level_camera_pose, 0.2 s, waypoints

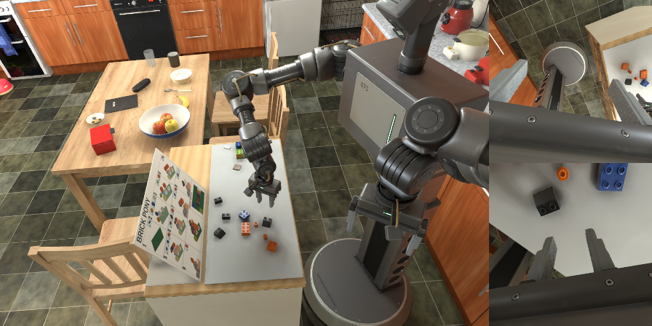R 0 999 813, 0 100 0, -87 0 49, 41. L 233 616 393, 0 100 0, -86 0 52, 110. Base. Camera 1078, -6 69 72, 100 8 0
R500750453500600500413500549041 L558654348500600500414500552110 B500500500

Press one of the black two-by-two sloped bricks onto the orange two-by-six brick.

R501753445500600500409500540041
